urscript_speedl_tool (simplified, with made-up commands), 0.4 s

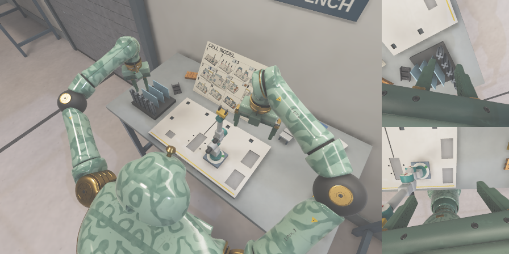R 172 590 396, 0 100 0, 87 0 -49, 110. L -272 662 698, -1 100 -2, -98 -1 -18, 36. Base. Camera 909, -6 82 57, 100 7 0

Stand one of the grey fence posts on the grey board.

right: speedl(in_tool([0.001, 0.000, 0.001, 0.00, 0.00, 0.00]), a=5)
right: rq_move(0)
left: speedl(in_tool([-0.083, -0.020, 0.200, 0.01, 0.01, -1.32]), a=5)
left: rq_move(172)
set_base([0.000, 0.000, 0.000])
